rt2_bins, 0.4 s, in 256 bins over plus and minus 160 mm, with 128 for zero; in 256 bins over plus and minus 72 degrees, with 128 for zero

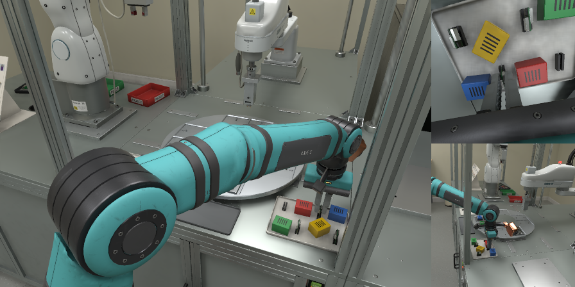R 583 -588 37, 0 0 -100, 35 94 0, 8. Base. Camera -47 -308 647, 84 0 -54, 0 -100 0

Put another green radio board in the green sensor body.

0 147 174 160 128 128 127 255 128 128 128
